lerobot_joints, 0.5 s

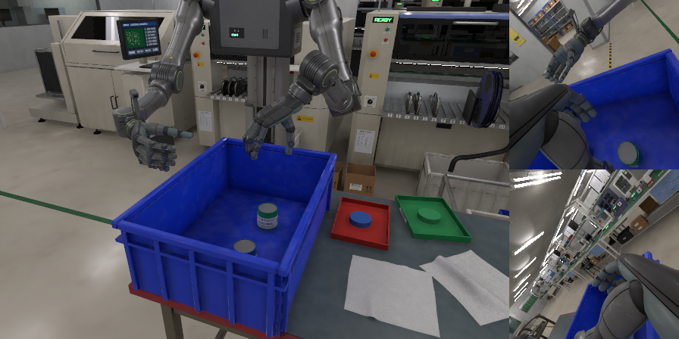R joints 51 0 37 95 -48 -3, 829 81 1084, -13 99 -6, 99 13 -4, 81, tips 17 6 148, 25 105 149, 5 105 149, -15 106 145, -33 107 130. L joints 35 26 87 57 -96 -44, 686 282 1036, 0 0 -100, -45 89 0, 81, tips 18 -6 148, 25 -105 149, 5 -105 150, -15 -105 145, -33 -107 130. Torso joints 882. Camera 1494 543 1402, -83 -32 -45, -36 93 0
{"right_j1.pos": 50.6, "right_j2.pos": 0.4, "right_j3.pos": 36.9, "right_j4.pos": 95.3, "right_j5.pos": -47.8, "right_j6.pos": -3.4, "right_grip.pos": 71, "right_thumb_x.pos": 17.4, "right_thumb_y.pos": 6.0, "right_thumb_z.pos": 147.9, "right_index_x.pos": 24.8, "right_index_y.pos": 104.8, "right_index_z.pos": 149.2, "right_middle_x.pos": 5.0, "right_middle_y.pos": 105.0, "right_middle_z.pos": 149.0, "right_ring_x.pos": -14.8, "right_ring_y.pos": 105.6, "right_ring_z.pos": 144.8, "right_little_x.pos": -32.9, "right_little_y.pos": 107.3, "right_little_z.pos": 129.6, "left_j1.pos": 35.1, "left_j2.pos": 26.2, "left_j3.pos": 87.4, "left_j4.pos": 57.5, "left_j5.pos": -95.5, "left_j6.pos": -43.8, "left_grip.pos": 71, "left_thumb_x.pos": 17.7, "left_thumb_y.pos": -6.5, "left_thumb_z.pos": 147.8, "left_index_x.pos": 24.8, "left_index_y.pos": -104.9, "left_index_z.pos": 149.3, "left_middle_x.pos": 4.6, "left_middle_y.pos": -105.0, "left_middle_z.pos": 149.5, "left_ring_x.pos": -14.6, "left_ring_y.pos": -105.2, "left_ring_z.pos": 145.1, "left_little_x.pos": -33.0, "left_little_y.pos": -107.3, "left_little_z.pos": 129.6, "t1.pos": 882.5}

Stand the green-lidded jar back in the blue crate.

{"right_j1.pos": 50.6, "right_j2.pos": 0.4, "right_j3.pos": 37.0, "right_j4.pos": 95.2, "right_j5.pos": -47.8, "right_j6.pos": -3.3, "right_grip.pos": 71, "right_thumb_x.pos": 17.5, "right_thumb_y.pos": 6.0, "right_thumb_z.pos": 147.9, "right_index_x.pos": 24.9, "right_index_y.pos": 104.6, "right_index_z.pos": 149.2, "right_middle_x.pos": 4.9, "right_middle_y.pos": 105.4, "right_middle_z.pos": 149.0, "right_ring_x.pos": -14.8, "right_ring_y.pos": 105.4, "right_ring_z.pos": 144.8, "right_little_x.pos": -33.1, "right_little_y.pos": 108.1, "right_little_z.pos": 129.6, "left_j1.pos": 35.6, "left_j2.pos": 26.4, "left_j3.pos": 87.5, "left_j4.pos": 57.9, "left_j5.pos": -96.1, "left_j6.pos": -43.2, "left_grip.pos": 70, "left_thumb_x.pos": 17.9, "left_thumb_y.pos": -6.0, "left_thumb_z.pos": 147.7, "left_index_x.pos": 24.9, "left_index_y.pos": -105.2, "left_index_z.pos": 149.3, "left_middle_x.pos": 4.6, "left_middle_y.pos": -105.5, "left_middle_z.pos": 149.5, "left_ring_x.pos": -14.6, "left_ring_y.pos": -105.4, "left_ring_z.pos": 145.1, "left_little_x.pos": -33.0, "left_little_y.pos": -107.5, "left_little_z.pos": 129.7, "t1.pos": 882.5}
